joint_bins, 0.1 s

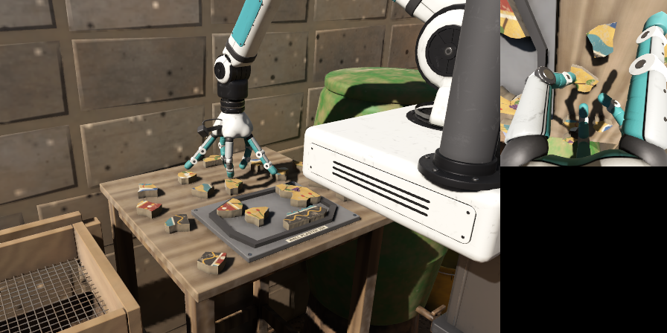R joints -5 47 98 0 35 47, 606 52 64, -1 0 -100, 74 -67 -1, 51, tips 0 -34 147, 110 -35 132, 20 27 146, -20 27 147, -108 -35 134. Torso joints 790. Base. Camera -282 618 488, 76 -53 -37, -57 -82 1

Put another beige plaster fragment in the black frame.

131 139 106 128 139 110 83 128 128 128 128 128 128 128 128 128 128 128 128 128 128 128 128 128 128 128
